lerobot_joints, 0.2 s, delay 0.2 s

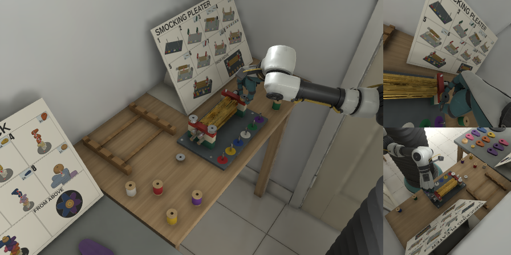R joints 8 21 92 -12 -80 61, 448 -445 96, 0 -1 -100, 50 -87 1, 16, tips 16 25 125, 15 67 126, 6 44 69, -10 42 62, -22 41 56. Torso joints 408. Base. Camera 536 402 789, 6 -70 -71, -99 -12 3
{"j1.pos": 8.2, "j2.pos": 20.7, "j3.pos": 91.7, "j4.pos": -11.9, "j5.pos": -80.5, "j6.pos": 60.6, "grip.pos": 16, "thumb_x.pos": 16.3, "thumb_y.pos": 24.6, "thumb_z.pos": 124.9, "index_x.pos": 14.8, "index_y.pos": 66.6, "index_z.pos": 125.9, "middle_x.pos": 6.4, "middle_y.pos": 44.2, "middle_z.pos": 69.4, "ring_x.pos": -10.1, "ring_y.pos": 41.6, "ring_z.pos": 61.7, "little_x.pos": -21.8, "little_y.pos": 40.7, "little_z.pos": 55.7, "t1.pos": 407.7, "forward.pos": 0.0, "left.pos": 0.0, "turn_left.pos": 0.0}

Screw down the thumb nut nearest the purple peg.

{"j1.pos": 8.2, "j2.pos": 20.7, "j3.pos": 91.6, "j4.pos": -11.8, "j5.pos": -80.5, "j6.pos": 60.6, "grip.pos": 7, "thumb_x.pos": -2.2, "thumb_y.pos": 31.1, "thumb_z.pos": 124.5, "index_x.pos": 32.8, "index_y.pos": 60.0, "index_z.pos": 125.5, "middle_x.pos": 6.4, "middle_y.pos": 44.1, "middle_z.pos": 69.5, "ring_x.pos": -10.2, "ring_y.pos": 41.5, "ring_z.pos": 61.0, "little_x.pos": -21.5, "little_y.pos": 40.8, "little_z.pos": 55.7, "t1.pos": 407.7, "forward.pos": -0.2, "left.pos": 0.1, "turn_left.pos": 0.0}
